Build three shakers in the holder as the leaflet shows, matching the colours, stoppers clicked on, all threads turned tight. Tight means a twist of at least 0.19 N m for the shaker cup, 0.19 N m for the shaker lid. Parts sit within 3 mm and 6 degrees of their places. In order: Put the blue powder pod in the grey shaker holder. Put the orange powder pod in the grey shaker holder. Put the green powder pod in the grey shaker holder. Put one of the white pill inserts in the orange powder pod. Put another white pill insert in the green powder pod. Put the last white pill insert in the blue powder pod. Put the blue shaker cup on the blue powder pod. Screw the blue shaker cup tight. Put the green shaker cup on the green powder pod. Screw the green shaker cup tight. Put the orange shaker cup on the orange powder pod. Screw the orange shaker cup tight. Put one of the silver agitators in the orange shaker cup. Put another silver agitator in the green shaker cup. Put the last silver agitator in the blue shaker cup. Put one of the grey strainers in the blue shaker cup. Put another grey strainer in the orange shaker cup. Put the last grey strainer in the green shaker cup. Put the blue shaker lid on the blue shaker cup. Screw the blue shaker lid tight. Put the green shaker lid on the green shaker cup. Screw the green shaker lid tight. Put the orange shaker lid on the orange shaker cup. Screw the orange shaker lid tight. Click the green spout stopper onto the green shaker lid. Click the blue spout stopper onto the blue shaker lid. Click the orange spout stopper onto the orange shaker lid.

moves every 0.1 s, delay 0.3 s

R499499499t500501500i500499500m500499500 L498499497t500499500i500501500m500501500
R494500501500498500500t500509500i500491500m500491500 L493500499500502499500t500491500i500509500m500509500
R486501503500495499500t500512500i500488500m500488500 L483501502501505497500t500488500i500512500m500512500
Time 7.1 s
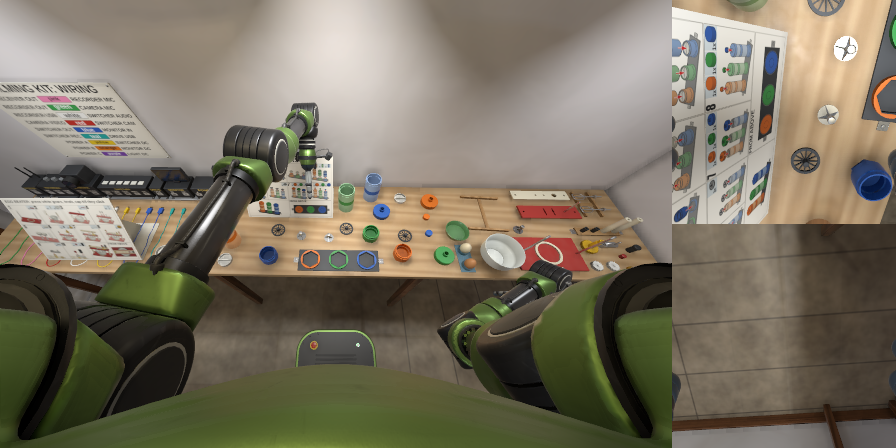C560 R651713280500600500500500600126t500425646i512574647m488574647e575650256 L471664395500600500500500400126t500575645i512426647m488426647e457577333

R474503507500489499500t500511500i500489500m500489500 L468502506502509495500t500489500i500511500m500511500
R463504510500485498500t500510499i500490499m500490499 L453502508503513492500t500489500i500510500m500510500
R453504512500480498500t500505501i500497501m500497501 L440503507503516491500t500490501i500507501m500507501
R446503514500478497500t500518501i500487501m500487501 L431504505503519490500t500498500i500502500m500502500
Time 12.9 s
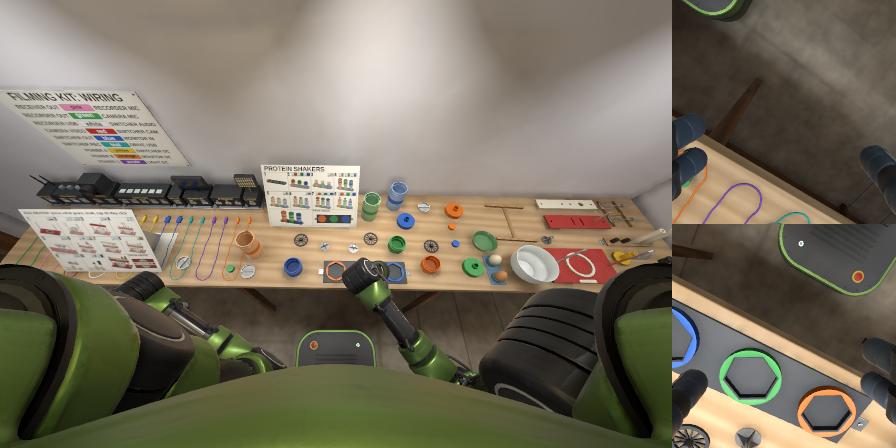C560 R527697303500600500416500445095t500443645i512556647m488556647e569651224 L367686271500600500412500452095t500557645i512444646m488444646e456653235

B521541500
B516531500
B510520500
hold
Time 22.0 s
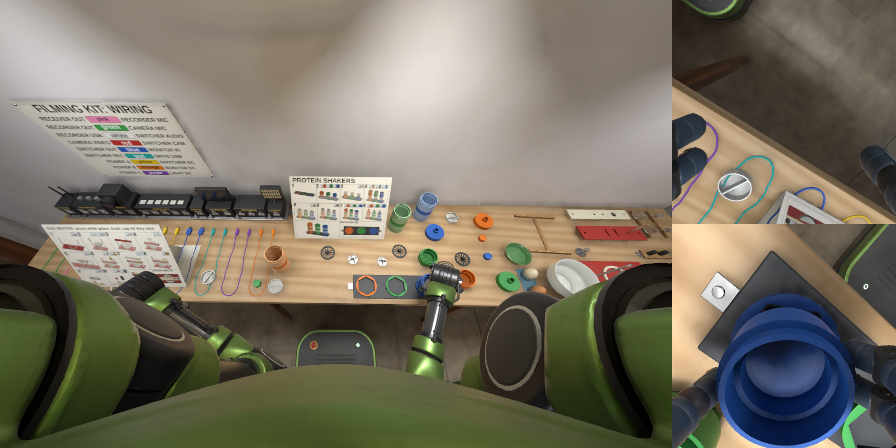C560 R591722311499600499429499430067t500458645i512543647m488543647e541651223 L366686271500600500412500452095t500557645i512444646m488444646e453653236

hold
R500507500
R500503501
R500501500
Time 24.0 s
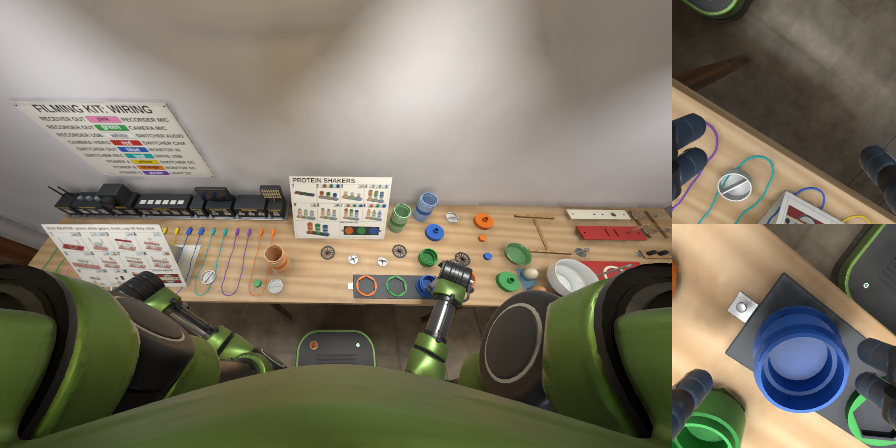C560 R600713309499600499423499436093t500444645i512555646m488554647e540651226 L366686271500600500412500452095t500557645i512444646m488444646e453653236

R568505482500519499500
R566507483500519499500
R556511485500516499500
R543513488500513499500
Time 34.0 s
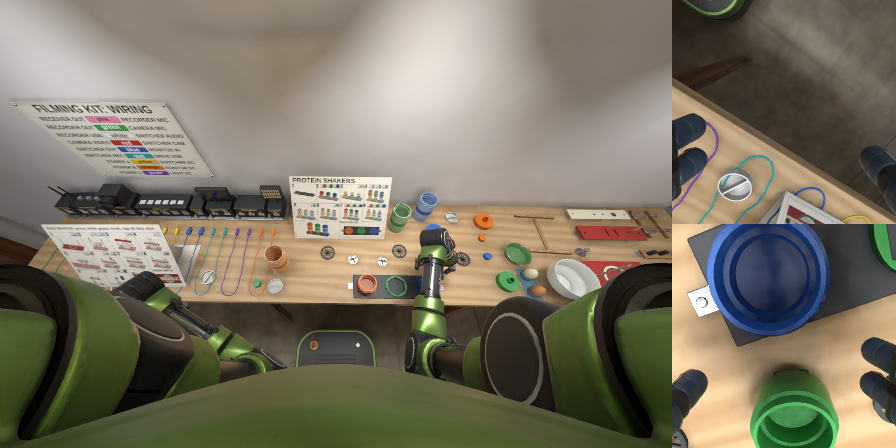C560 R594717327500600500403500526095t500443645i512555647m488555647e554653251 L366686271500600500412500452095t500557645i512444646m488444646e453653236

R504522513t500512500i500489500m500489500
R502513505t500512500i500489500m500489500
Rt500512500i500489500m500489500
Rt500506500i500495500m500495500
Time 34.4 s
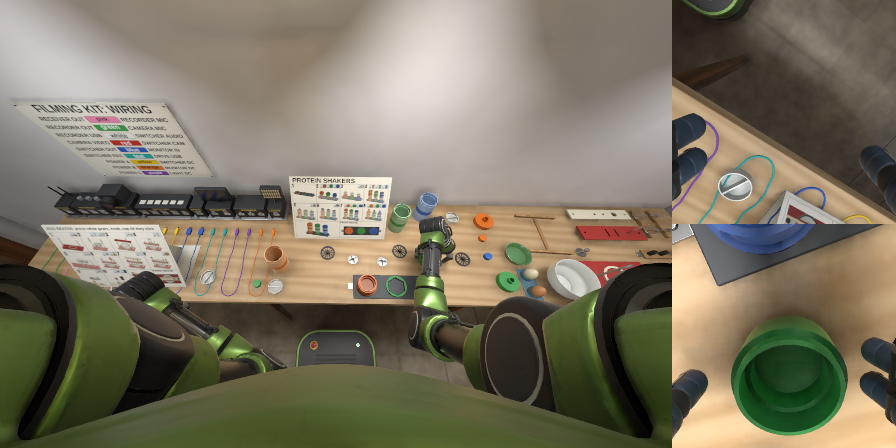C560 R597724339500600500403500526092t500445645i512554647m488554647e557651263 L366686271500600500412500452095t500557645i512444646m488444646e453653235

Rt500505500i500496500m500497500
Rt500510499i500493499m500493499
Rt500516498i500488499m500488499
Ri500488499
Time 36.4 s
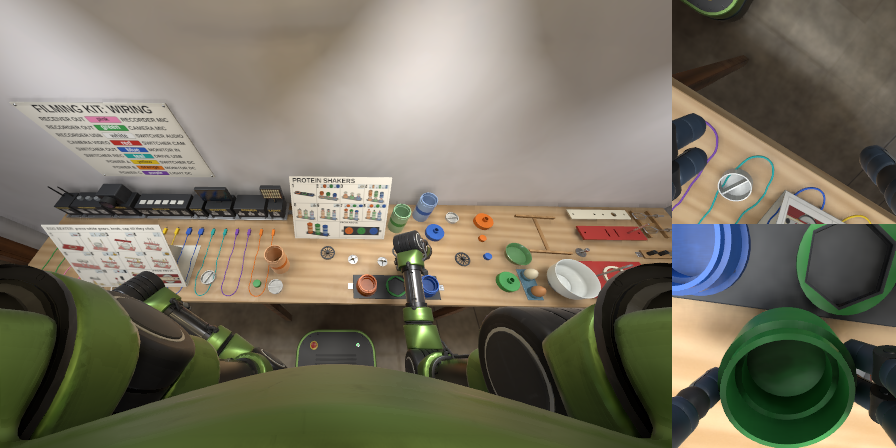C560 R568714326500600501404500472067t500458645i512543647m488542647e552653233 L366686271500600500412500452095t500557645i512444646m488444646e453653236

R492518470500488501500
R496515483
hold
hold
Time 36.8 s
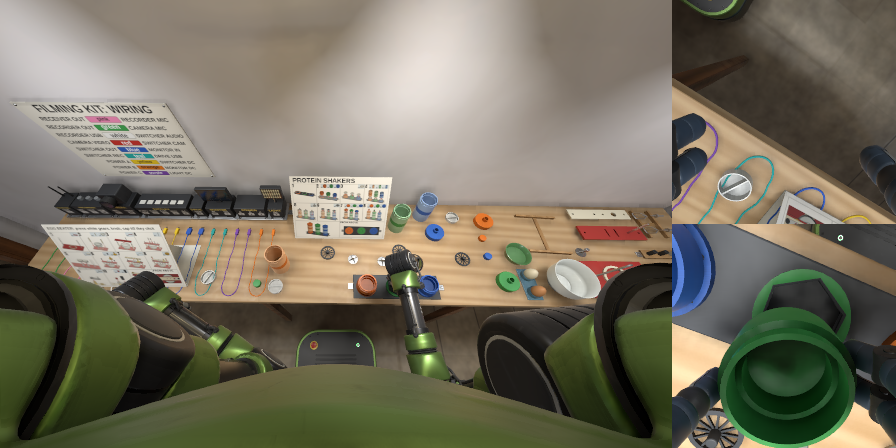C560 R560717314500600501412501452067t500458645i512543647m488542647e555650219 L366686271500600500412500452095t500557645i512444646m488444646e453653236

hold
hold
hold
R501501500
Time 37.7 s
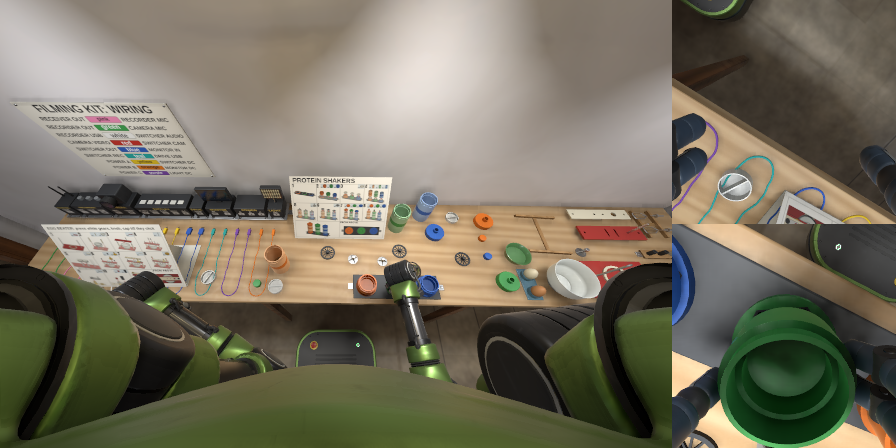C560 R560721311499600500414500449067t500458645i512543647m488542647e555650217 L366686271500600500412500452095t500557645i512444646m488444646e453653236

R500510499500499499500
hold
hold
R500501499500500500500
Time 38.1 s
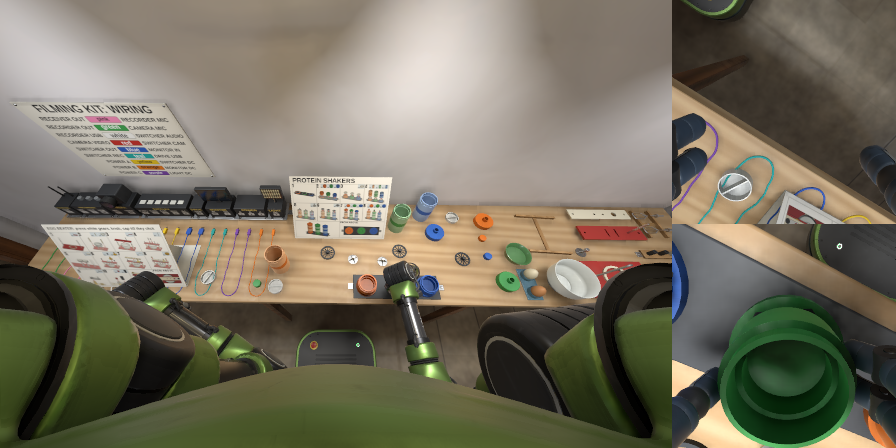C560 R560725311499600500414500449067t500458645i512543647m488542647e555650218 L366686271500600500412500452095t500557645i512444646m488444646e453653236

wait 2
Rt500508500i500493500m500493500 L500504507500504500500t500491500i500509500m500509500
R501500499t500499500i500499500m500499500 L499508516500509500500t500488500i500512500m500512500
R501499499t500498500i500501500m500502500 L497514528500515500500t500488500i500512500m500512500
R501497499t500498500i500503500m500503500 L496518536500520500500t500488500i500512500m500512500
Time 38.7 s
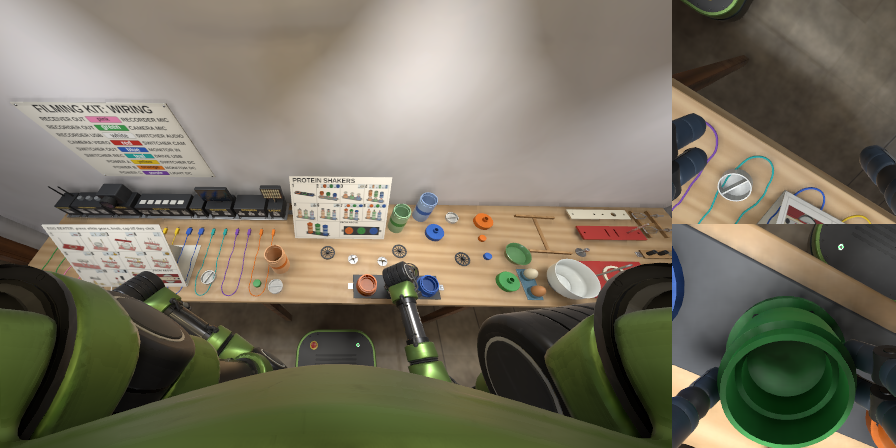C560 R560725311500600500414500448067t500458645i512543647m488542647e555650218 L366687271500600500412500452093t500555645i512446646m488446646e453653236

R501489499t500497500i500504500m500504500 L495521541500522500500t500488500i500512500m500512500
R501479499t500492500i500508500m500508500 L495522543501524500500t500488500i500512500m500512500
R504470499500501500500t500492500i500508500 L495522544501524500500t500488500i500512500m500512500
R510465499500503500500i500505500 L495522544501525501500t500488500i500512500m500512500
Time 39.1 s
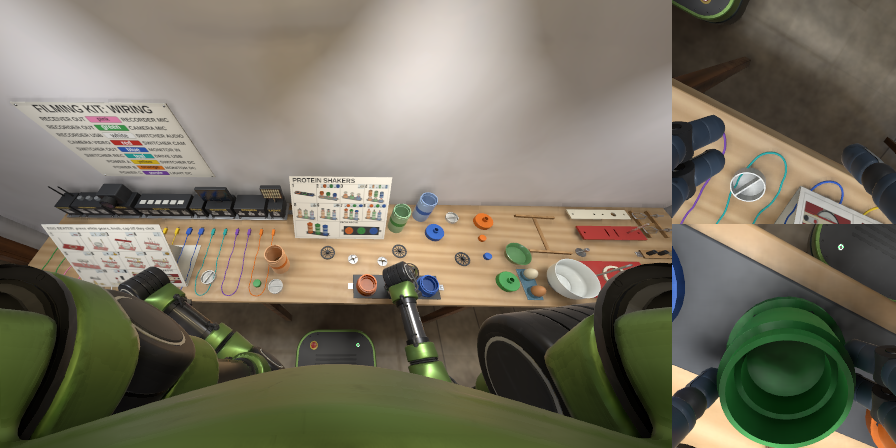C560 R560725311500600500414500448072t500455645i512545647m488545647e555650218 L365691279501600499406500466066t500542646i512459646m488459646e450653237

R526464498500509500500 L495523544501524501500t500488500i500512500m500512500
R542464496500515500500 L495523545501524501500t500488500i500512500m500512500
R555467490500520500500 L496523545501524500500t500488500i500512500m500512500
R561469484500523500500 L496522545501525500500t500496498i500503499m500503499
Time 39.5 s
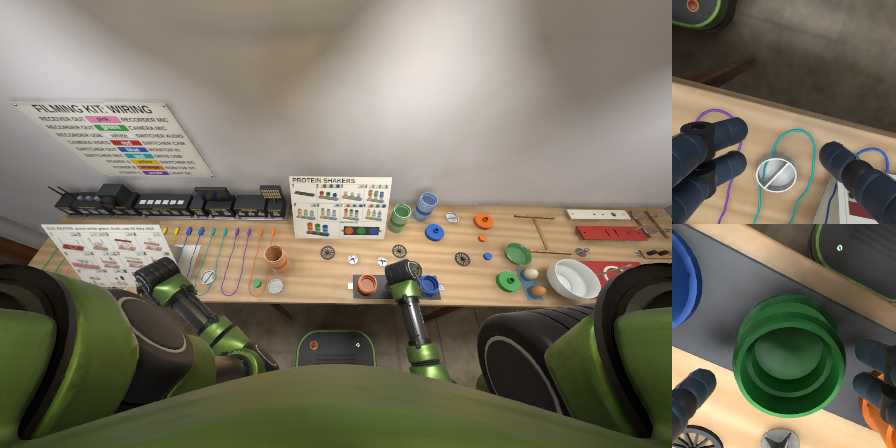C560 R563715311500600500413500451087t500447645i512552647m488552647e554650216 L363699295500600499400500495033t500525646i512475647m488475647e445654240

R561472477499525500500 L495522544501525500500t500485494i500512496m500512496
R560475471499526499500 L495522543501524500500t500498499i500502499m500502499
R557477465499526499500 L496519537501521500500t500487496i500510497m500510497
R555478460500526499500 L497515530501516500500t500481490i500516493m500516493
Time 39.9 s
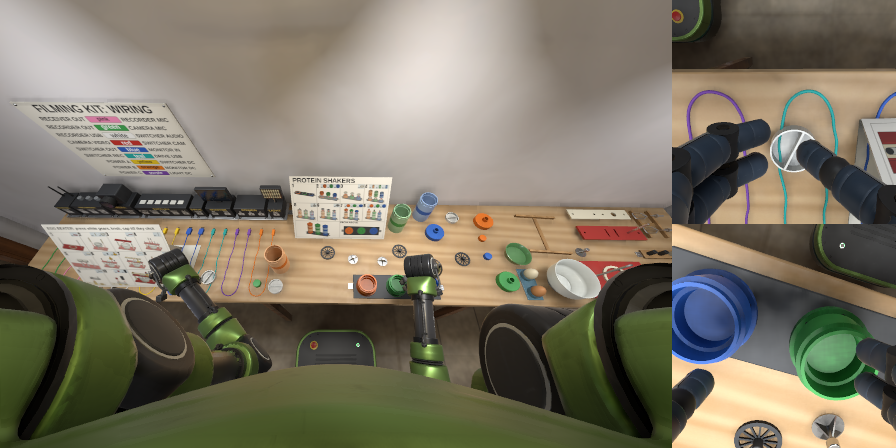C560 R580705307499600501404499472087t500447645i512552647m488552647e546650217 L362706309500600499402500521012t500514644i512485645m488485645e440654245

R553479457500526499500 L498509519501511501500t500502501i500499501m500499501
R551480454500526499500 Lt500497500i500504500m500504500
R550480453499526499500 Lt500512506i500493504m500493504
R550480452499526499500
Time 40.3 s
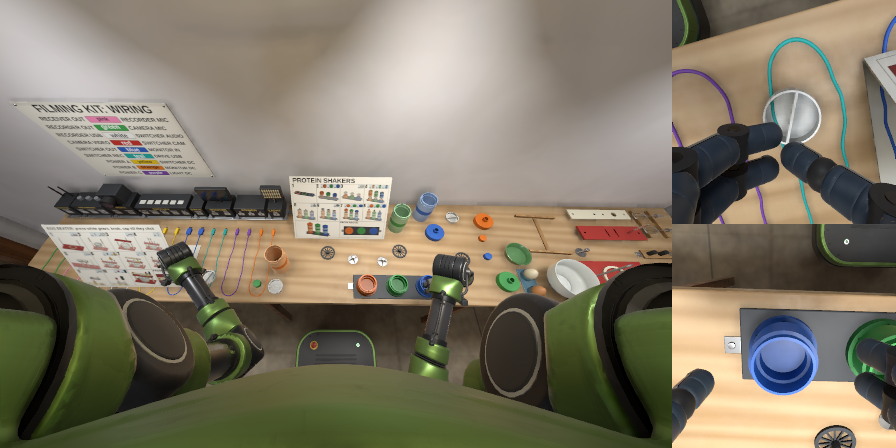C560 R597698296499600501400499499088t500447645i512552647m488552647e539650220 L361712320500600499408500540000t500502639i512494642m488494642e435653249

R551480453499526499500
R551480456499525499500
R546483463499522499500
R538486471499518499500
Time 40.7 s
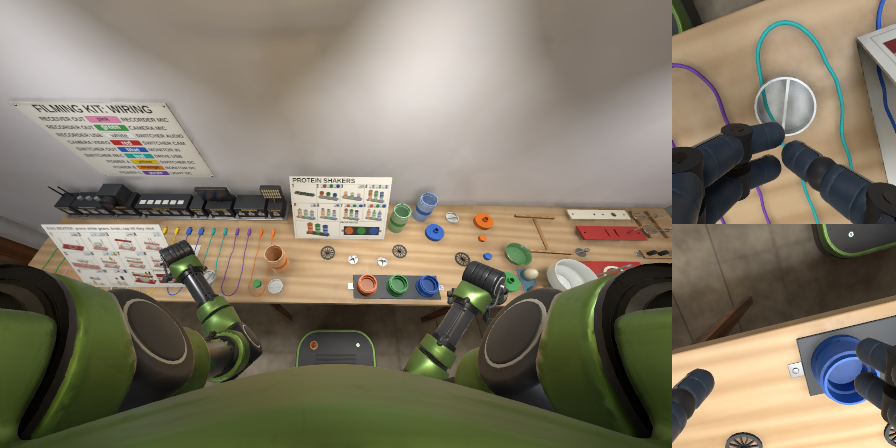C560 R611692284499600501403499523088t500447645i512552647m488552647e535651227 L360712321500600500409500542005t500511645i512489646m488489646e435653250

R525491481499512500500
hold
hold
hold
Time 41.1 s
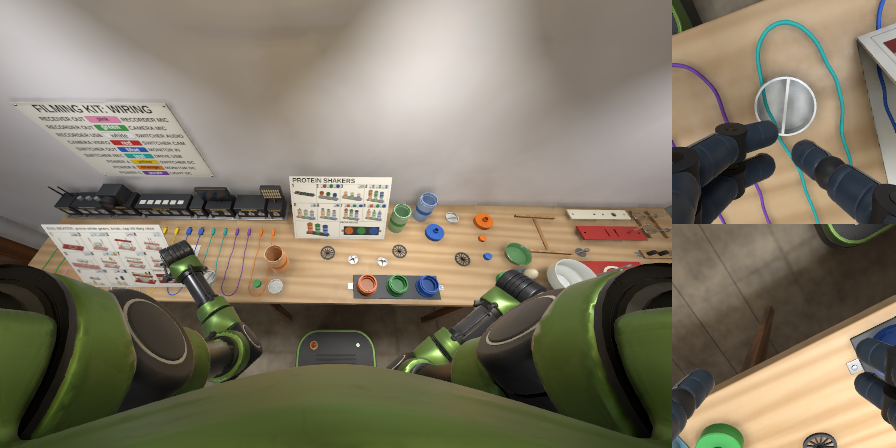C560 R624687273500600501411500545088t500447645i512552647m488552647e539652235 L360712321500600500409500542009t500513645i512488646m488488646e435653250

hold
hold
hold
hold
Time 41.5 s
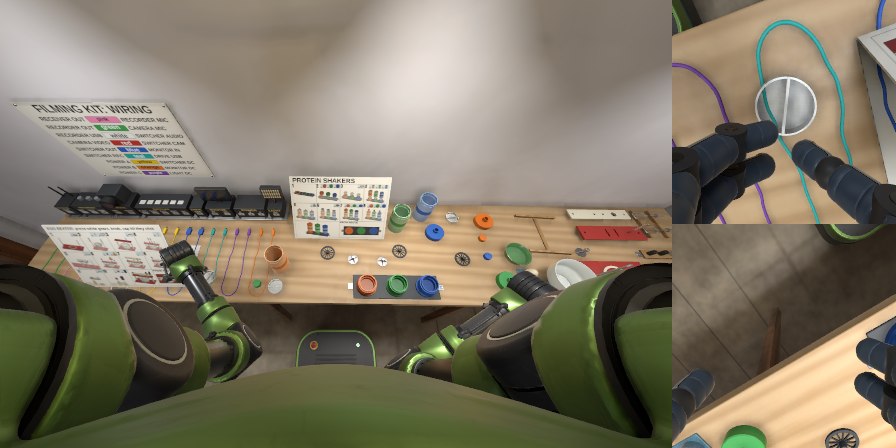C560 R626686272500600500412500548088t500447645i512552647m488552647e540653236 L360712321500600500409500542009t500514645i512488646m488488646e435653250

hold
L501499498
hold
hold
L500499499
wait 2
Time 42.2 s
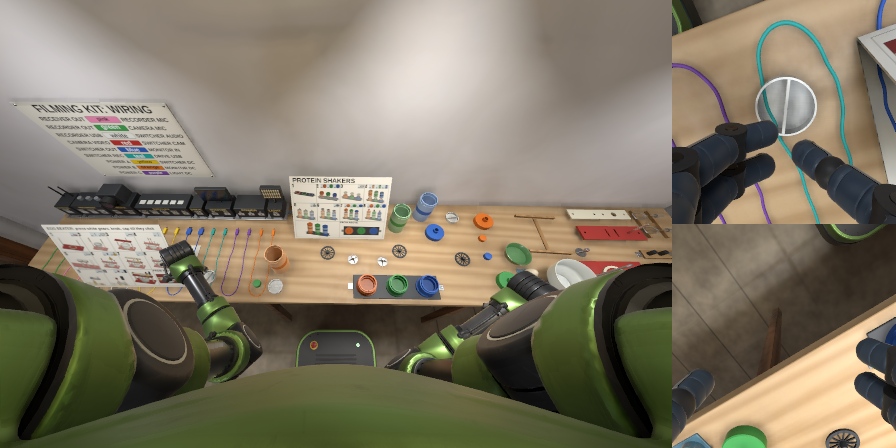C560 R626686272500600500412500548088t500447645i512552647m488552647e540653236 L361712320500600500409500542009t500514645i512488646m488488646e435653249

L498511498499500496500
L496524497497500493500
L496538497497500492500
L497545497497500494500
L499543498
L500535499
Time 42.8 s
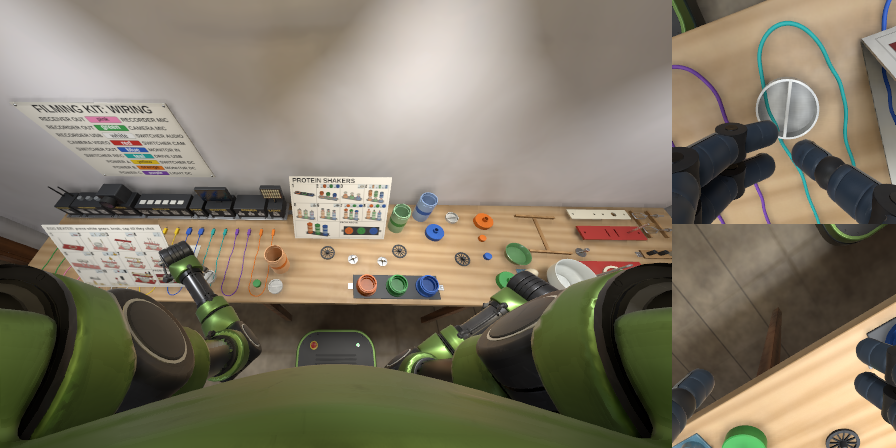C560 R626686272500600500412500548088t500447645i512552647m488552647e540653236 L360716320504600498409504542009t500514645i512488646m488488646e432653252

R501500498 L500522499
L501512499
hold
hold
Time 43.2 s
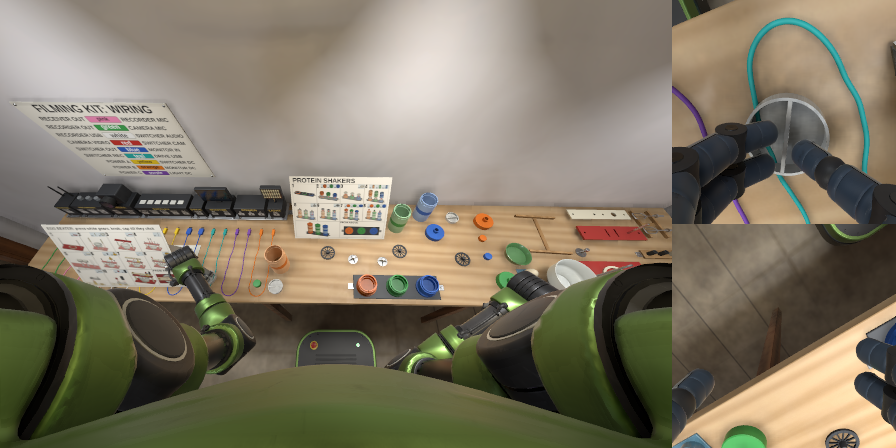C560 R626686272500600500412500548088t500447645i512552647m488552647e540653236 L360729320508600496410509542009t500514645i512488646m488488646e430652255

L500500499
Lt500496500i500504500m500504500
hold
Lt500495500i500505500m500505500
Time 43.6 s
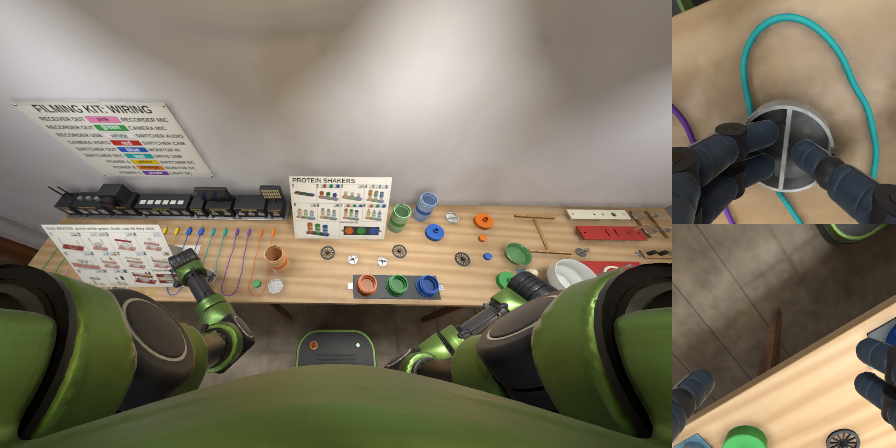C560 R626686271500600500412500548088t500447645i512552647m488552647e540653236 L360731320508600496409509542009t500514645i512488646m488488646e430652255

Lt500495500i500505500m500505500
Lt500500501i500505500m500505500
Lt500497499i500502499m500502499
Lt500492496i500505497m500505497
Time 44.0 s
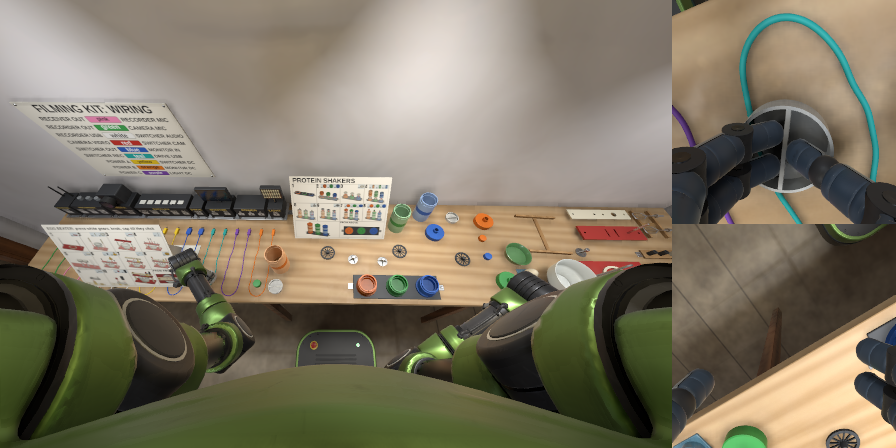C560 R626686271500600500412500548088t500447645i512552647m488552647e540653236 L359731320508600496409508542000t500509646i512492647m488492647e430652255

Lt500487493i500508496m500508496
Li500509496m500509496
Lt500488494i500510496m500510496
hold
L501498499500501499500
L507492498500502499500
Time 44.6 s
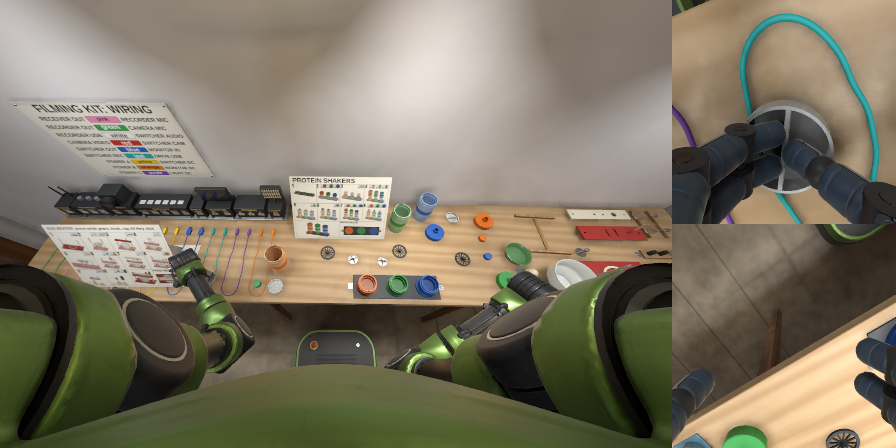C560 R626686271500600500412500548088t500447645i512552647m488552647e540653236 L360731320508600496410509542000t500508645i512493646m488493646e430652255

L516485498500503500500
L534481496501506500500
L550480493501510500500
L563482490501512500500
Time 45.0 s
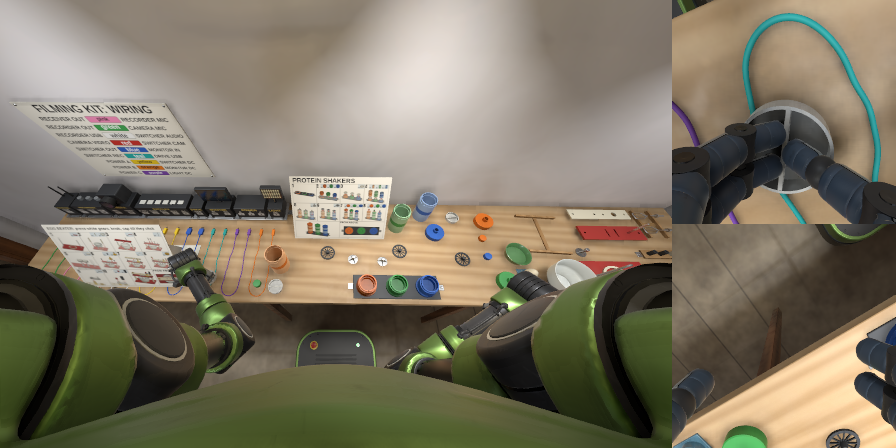C560 R626686271500600500412500548088t500447645i512552647m488552647e540653236 L361730319508600496410509543000t500508645i512493646m488493646e431652254

L569484487500514500500
L570485485500514500500
L570486484500514500500
L570487482500514500500
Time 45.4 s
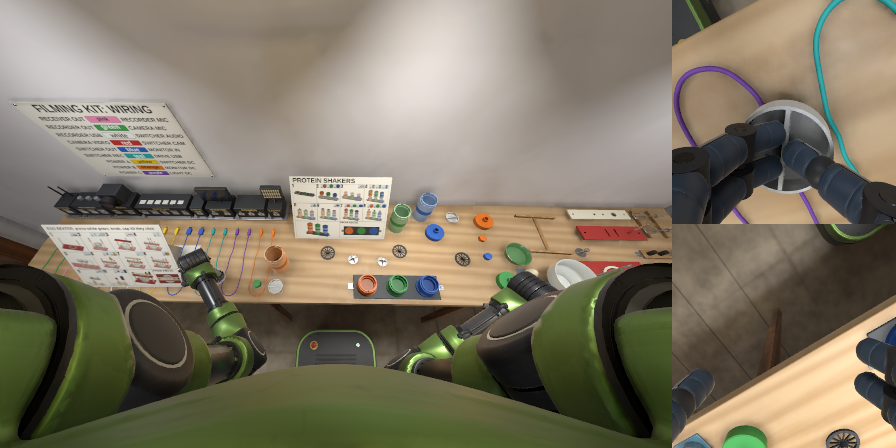C560 R626686271500600500412500548088t500447645i512552647m488552647e540653236 L380723317507600496417508555000t500508645i512493646m488493646e441654243

L570488481500514500500
L569489480500514499500
L569489480501514499500
L569489480500514499500
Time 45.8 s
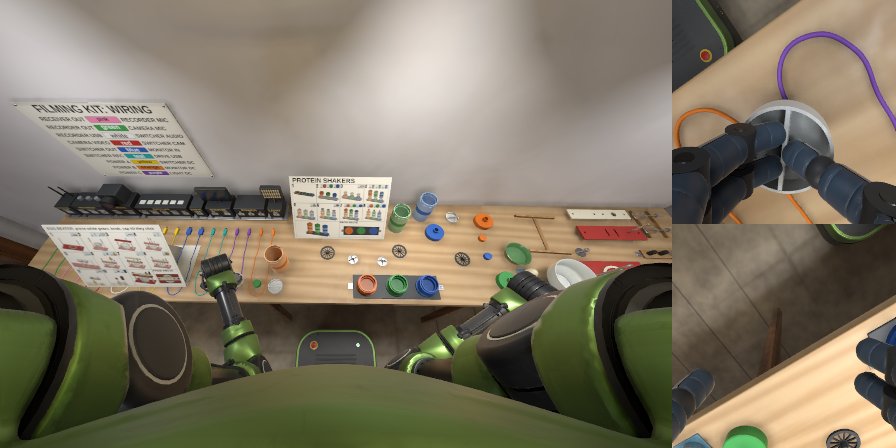C560 R626687271500600500412500548088t500447645i512552647m488552647e540653236 L400720313505600495425507565000t500508645i512493646m488493646e449652228

L569489480500514499500
L570489480500514499500
L570490481500514499500
L570490482500514499500
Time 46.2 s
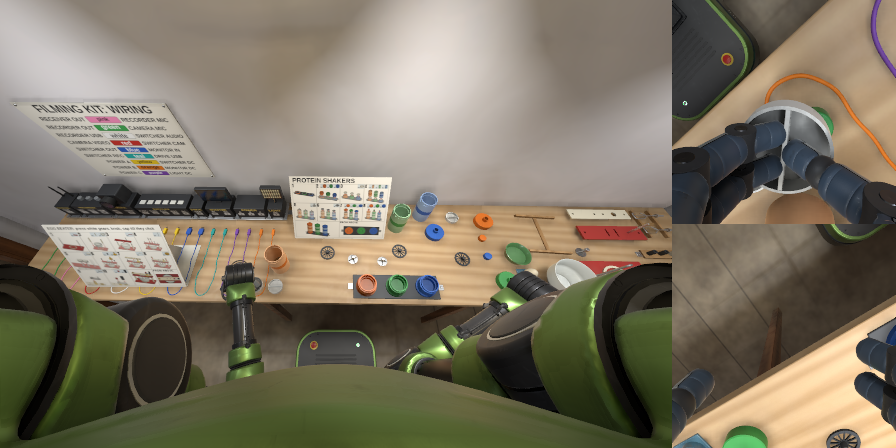C560 R626687272500600500412500548088t500447645i512552647m488552647e540653237 L424716306504600494437507577000t500508645i512493646m488493646e447648213

L570490483500514499500
L571490484500514499500
L572490487500514499500
L572491489499514499500
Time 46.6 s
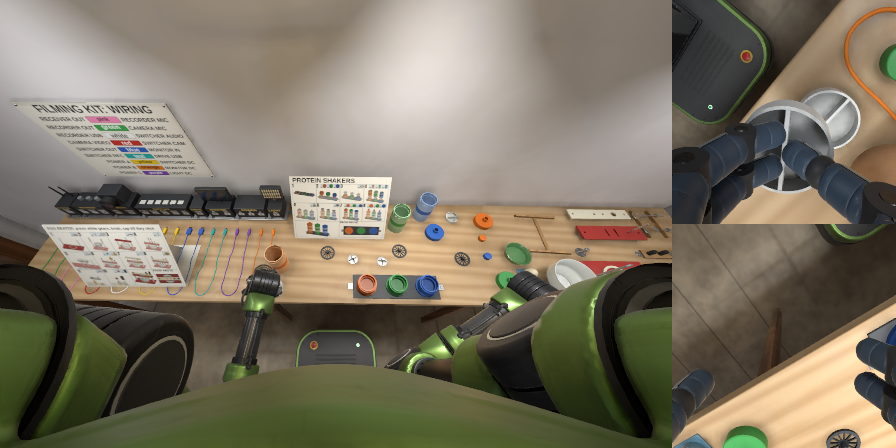C560 R626687272500600500412500548088t500447645i512552647m488552647e540653237 L443713301503600494447507585000t500508645i512493646m488493646e434646206

L573491492499514499500
L574492494499514499500
L574492497499514499500
L574493500499514499500
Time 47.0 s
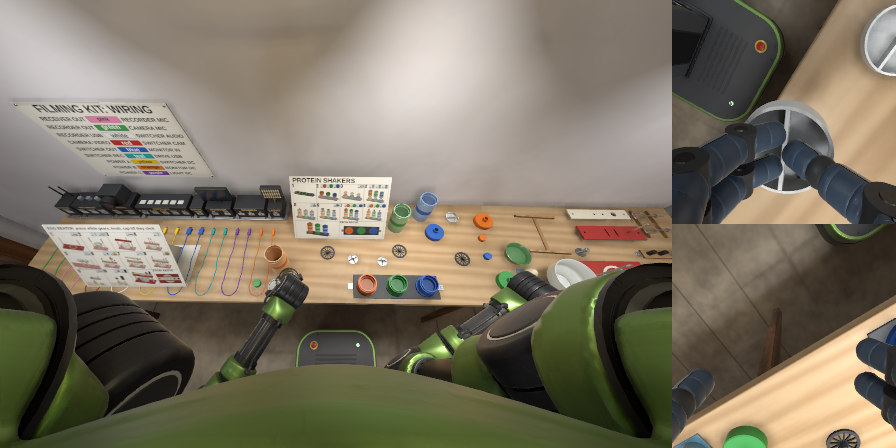C560 R626686272500600500412500548088t500447645i512552647m488552647e540653237 L467710297502600493463507592000t500508645i512493646m488493646e421647215

L574494504499514499500
L574494509499514499500
L573495512499514499500t500489495i500510495m500510495
L572497517499514499500
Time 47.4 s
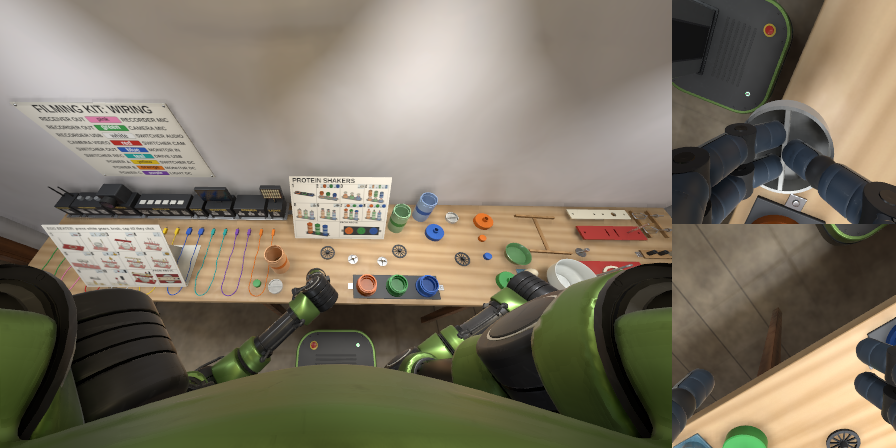C560 R626686272500600500412500548088t500447645i512552647m488552647e540653237 L490708298501600492477507597000t500508645i512493646m488493646e424651230

L570499520499513499500
L567503524499513499500
L562508525499512499500
L548514521499509499500
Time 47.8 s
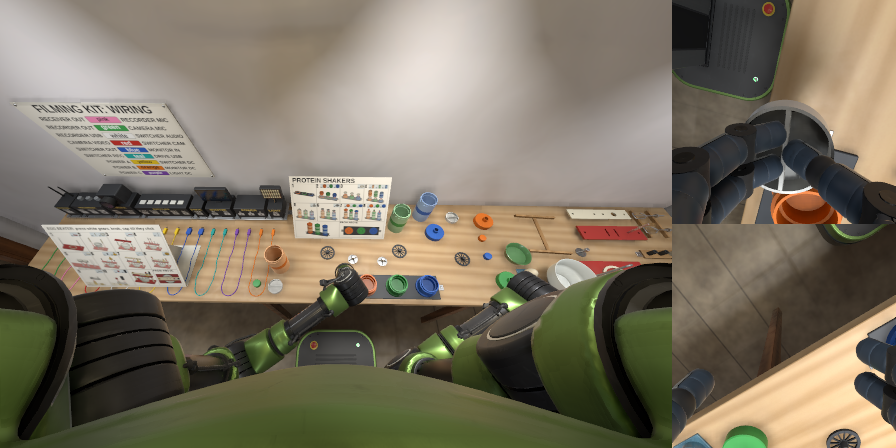C560 R626687272500600500412500548088t500447645i512552647m488552647e539653236 L509707302500600491490509599000t500508645i512493646m488493646e439654242

L532517515500506499500
L516514508
hold
L501503501
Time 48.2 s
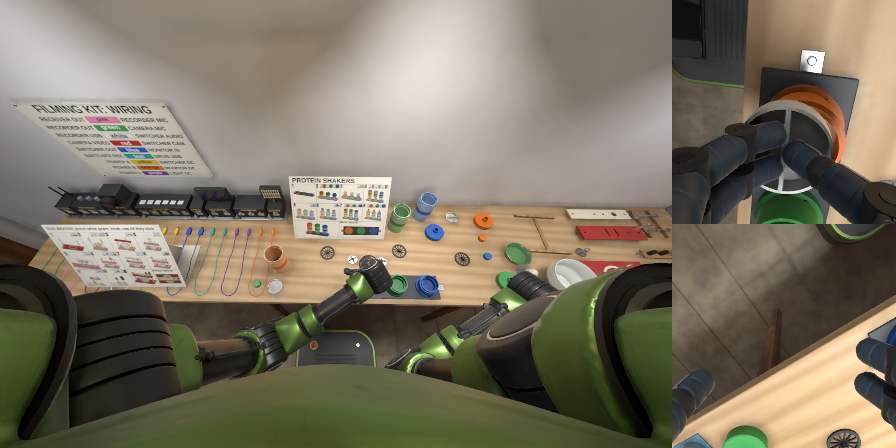C560 R626687271500600500412500548088t500447645i512552647m488552647e539653236 L526711309499599490501510599000t500508645i512493646m488493646e453652251

hold
hold
hold
L499500499
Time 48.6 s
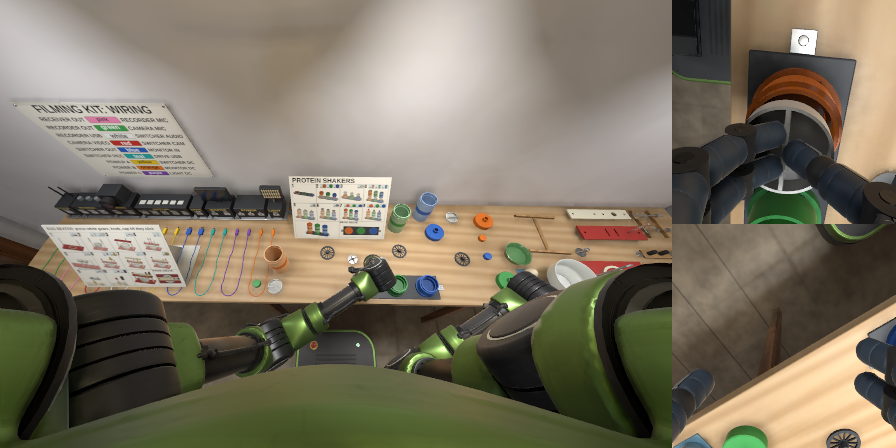C560 R626687271500600500412500548088t500447645i512552647m488552647e539653236 L528713310499600490502510600000t500508645i512493646m488493646e455652252

hold
hold
L497500499
hold
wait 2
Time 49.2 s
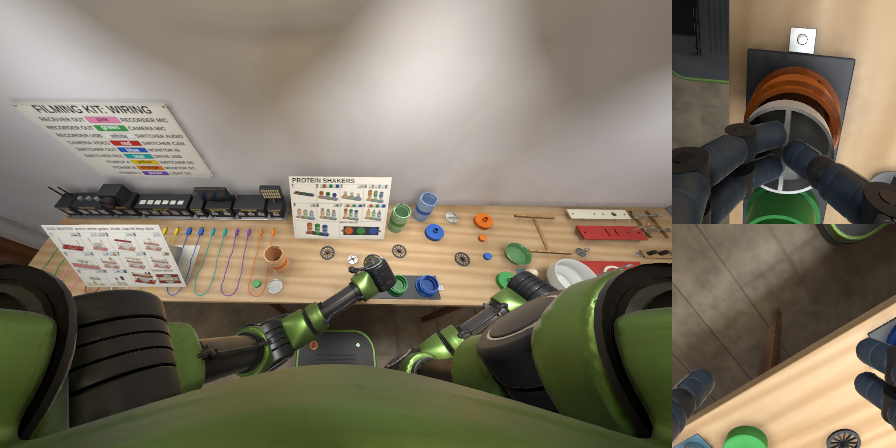C560 R626687271500600500412500548088t500447645i512552647m488552647e539653236 L528713310500600491502509600000t500508645i512493646m488493646e455652252

hold
L500502500
L500505501499500500500
L500507501
L500507500
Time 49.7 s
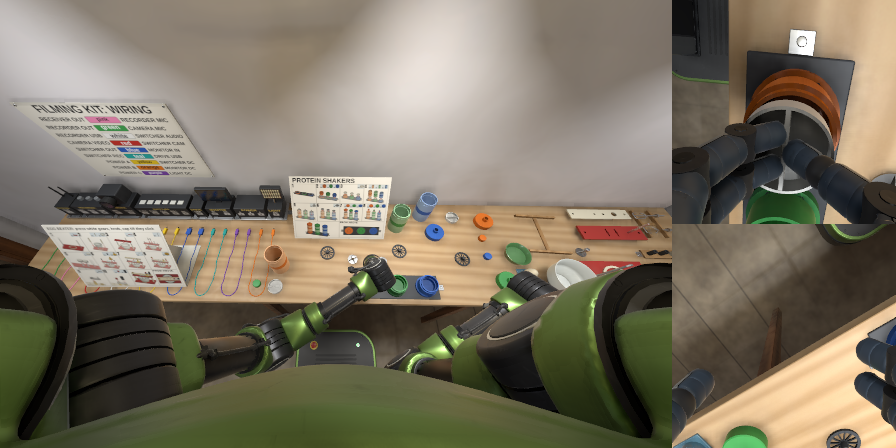C560 R626687271500600500412500548088t500447645i512552647m488552647e539653236 L527713310500600491502509600000t500508645i512493646m488493646e454652252

L499509499
L499512499
L499515499
L499515499
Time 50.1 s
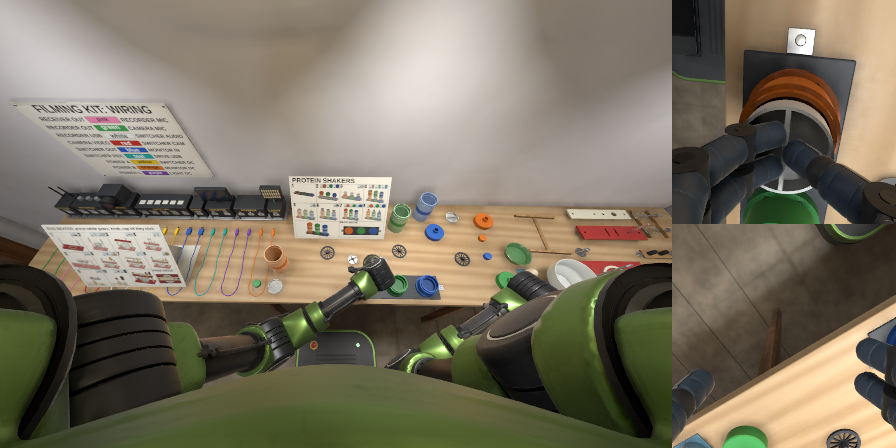C560 R626687271500600500412500548088t500447645i512552647m488552647e539653236 L528716311499599490502510599000t500508645i512493646m488493646e455652252

L499511499
L499506499
hold
hold
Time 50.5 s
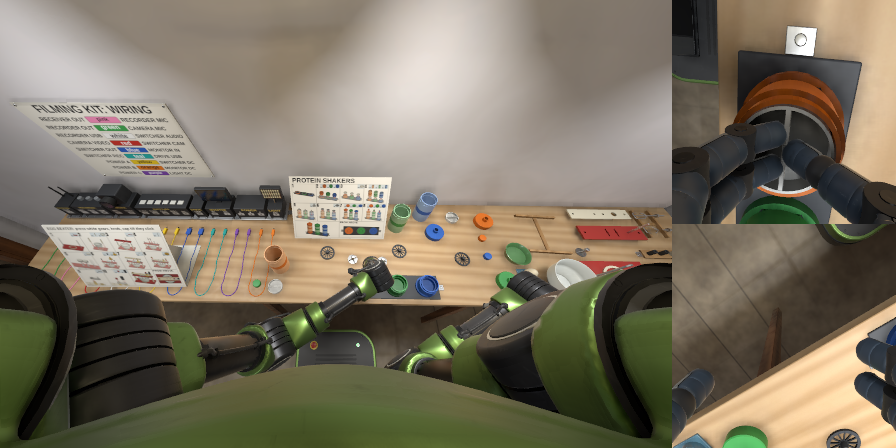C560 R626687271500600500412500548088t500447645i512552647m488552647e539653236 L528720311499599490502510599000t500508645i512493646m488493646e456652253

hold
Lt500495498i500505498m500505498
Lt500499500i500500501m500501500
Lt500502500i500499500m500499500
L499500499t500503500i500497500m500497500
Li500498499
hold
L499495499
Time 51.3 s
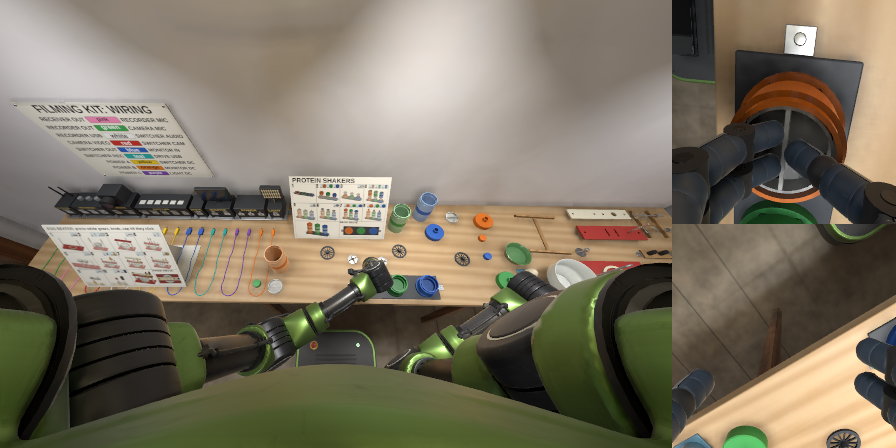C560 R626687271500600500412500548088t500447645i512552647m488552647e539653236 L528721311500599490502510599001t500510645i512491647m488491646e456652253

L499487499
L497479499500499500500
L493473498500497500500t500501500i500499500
L482474495501493500500m500499500
L467479491501488501500
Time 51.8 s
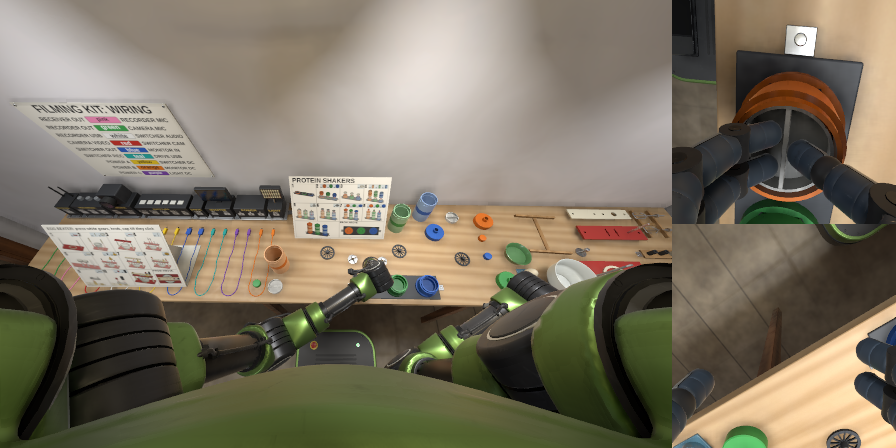C560 R626687271500600500412500548088t500447645i512552647m488552647e539653236 L528719311499599490502510599004t500511645i512490646m488490646e455652252

L454486487501484502500t500502500i500498500m500498500
L446492486501481502500
L448496486501481502500t500501501i500499501
L455498488501484501500
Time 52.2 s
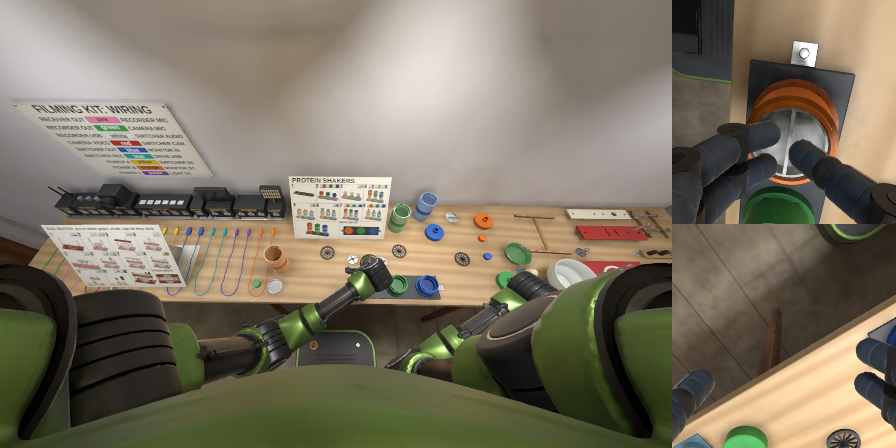C560 R626687271500600500412500548088t500447645i512552647m488552647e539653236 L522712309500600490494510599006t500512645i512489646m488489646e449653249

L468499491500488501500
hold
hold
L497500499
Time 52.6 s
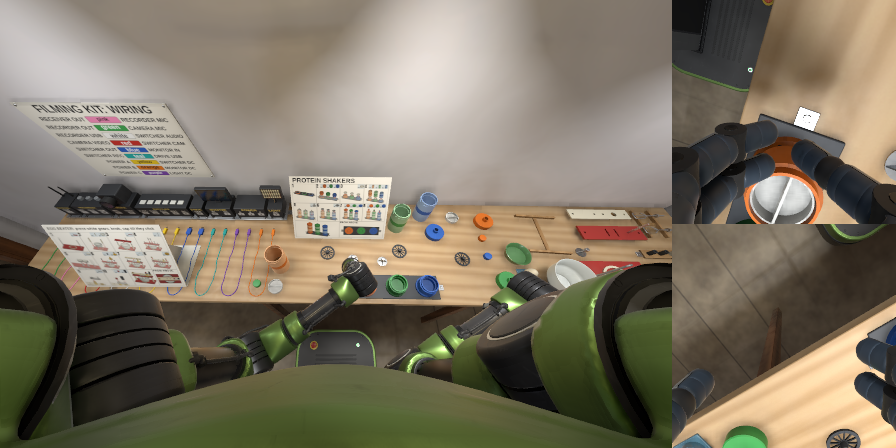C560 R626687272500600500412500548088t500447645i512552647m488552647e540653237 L507710306500600491475508596009t500513646i512487647m488488646e440654243

hold
hold
B500501500
B500510500
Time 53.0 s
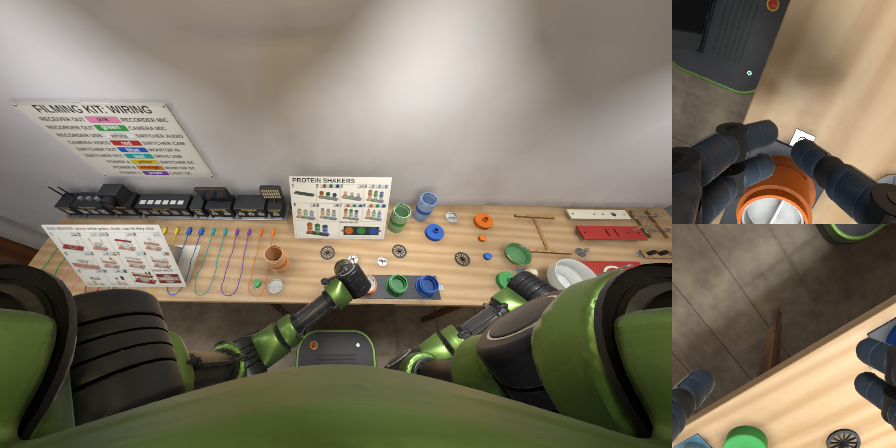C560 R626687271500600500412500548088t500447645i512552647m488552647e539653236 L504710305500600491471509595009t500513646i512488647m488488646e439654242

B499525500
B499540500
B499548500
B499549500
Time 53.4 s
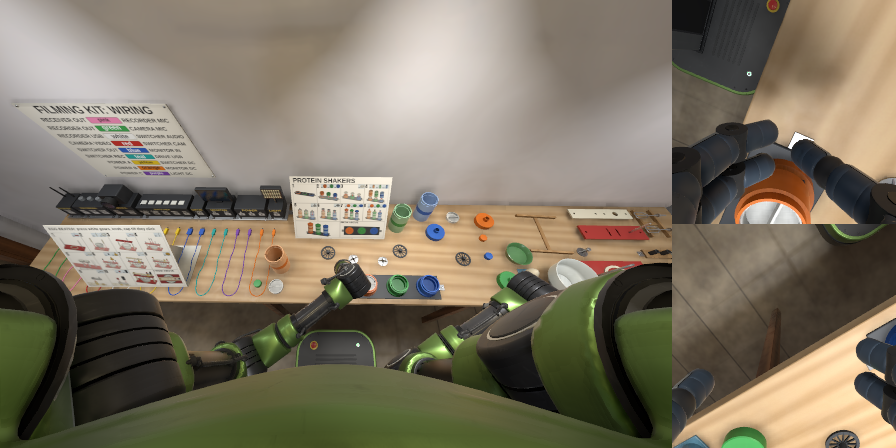C560 R624687272499600500412499548088t500447645i512552647m488552647e536653236 L502710305499600491471508595009t500513646i512488647m488488646e436654242

B499542500
B499527500
hold
hold
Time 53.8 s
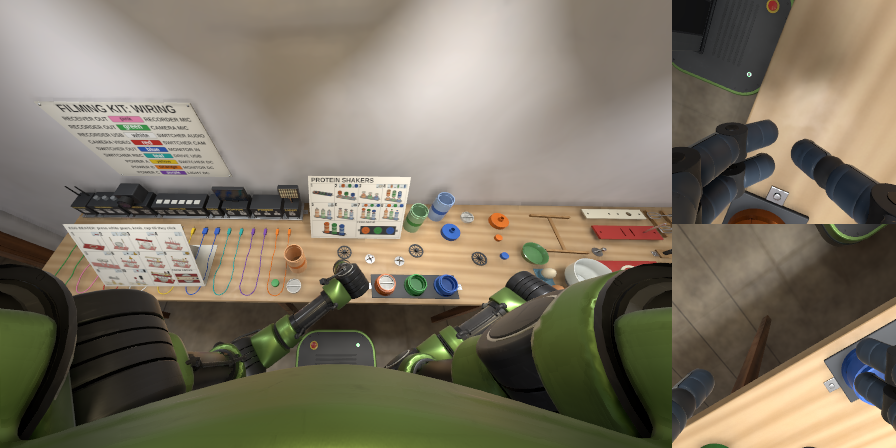C560 R628685271501600500412501548088t500447645i512552647m488552647e545653236 L506710305501600491471509595009t500513646i512488647m488488646e445654242

hold
hold
hold
hold
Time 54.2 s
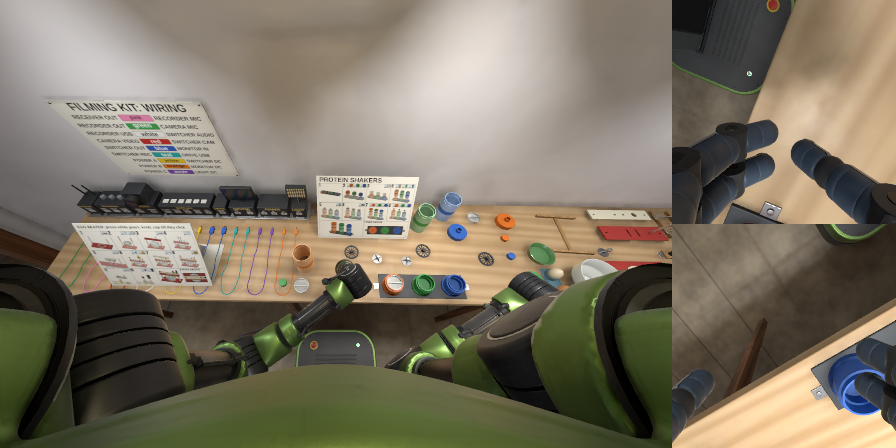C560 R626687271499600500412499548088t500447645i512552647m488552647e539653237 L504710305500600491471509595009t500513646i512488647m488488646e439654242

hold
hold
hold
hold
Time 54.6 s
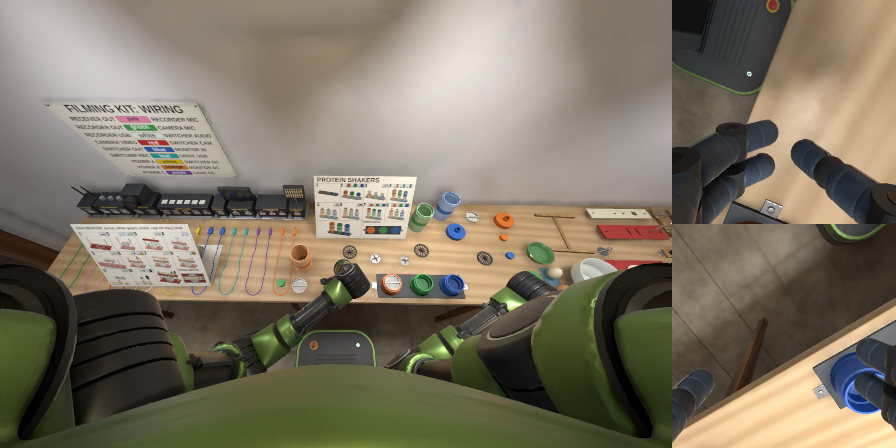C560 R626686272500600500412500548088t500447645i512552647m488552647e540653236 L504710305500600491471509595009t500513646i512488647m488488646e440654242

hold
hold
hold
L485500501501503499500
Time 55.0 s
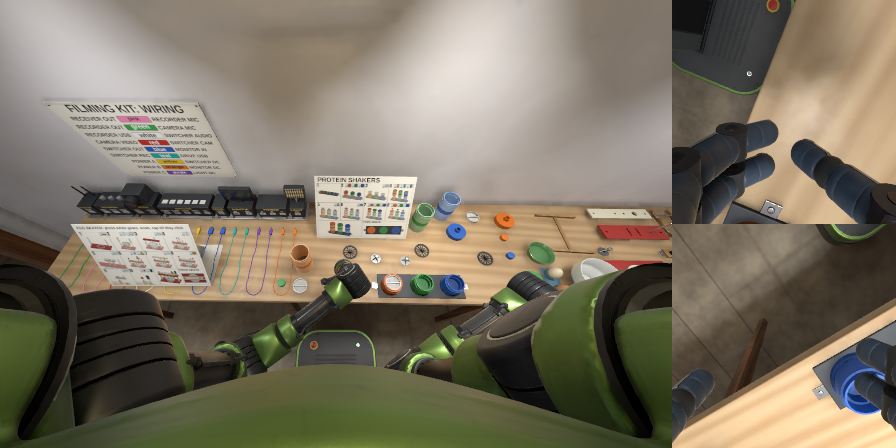C560 R626687271500600500412500548088t500447645i512552647m488552647e539653236 L503710305500600491471509595009t500513646i512488647m488488646e438654242

L472501504502506499500
L453503507503511499500
L440503509505514499500
L431504510506516499500
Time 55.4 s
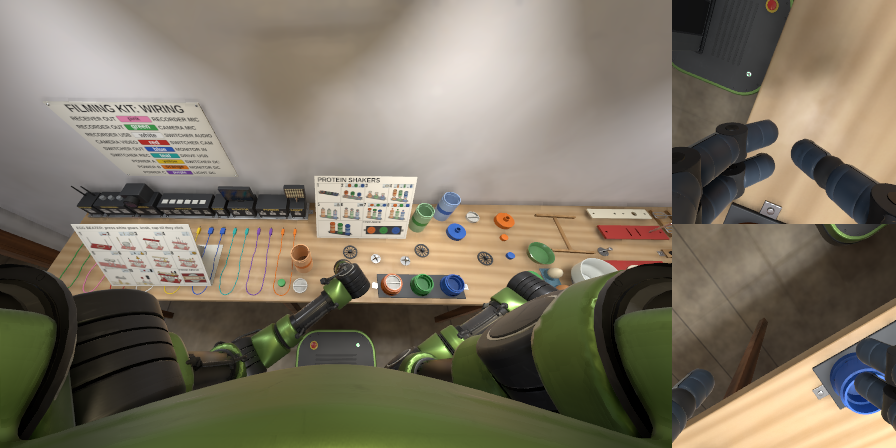C560 R626687271500600500412500548088t500447645i512552647m488552647e540653236 L501711305500600491473508596009t500513646i512488647m488488646e437654240

L429503510506516499500
L436503509506515500500
L448502507505512500500
L467502504
